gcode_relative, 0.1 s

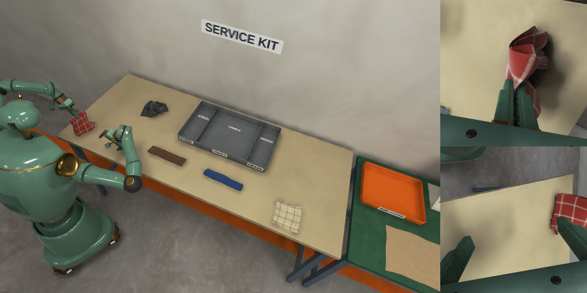R 384 -237 107, 0 67 -74, -6 74 67, 110. L 477 68 112, 0 -46 -89, 3 89 -46, 3. Base. Camera -287 -1095 1287, 60 17 -78, 35 -93 7

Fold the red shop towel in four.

T2 G91 G1 X0.4 Y6.2 Z-9.4 A0.4 B0.2 C0.0 S0.0
